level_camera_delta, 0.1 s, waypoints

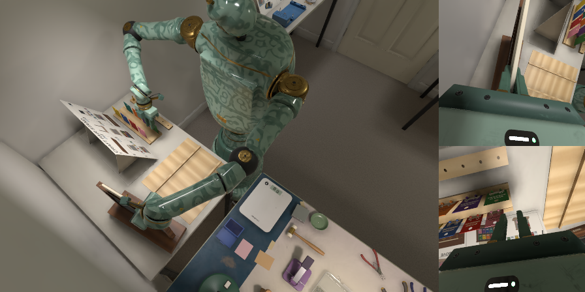R -344 1043 724, -1 98 -21, 80 -12 -59, 22. L -279 881 258, -52 81 29, 49 0 87, 8. Base. Camera 1156, 0 87 50, 100 0 0

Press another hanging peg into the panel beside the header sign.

R464502597527496490500 L501511500500500500492 B500500500
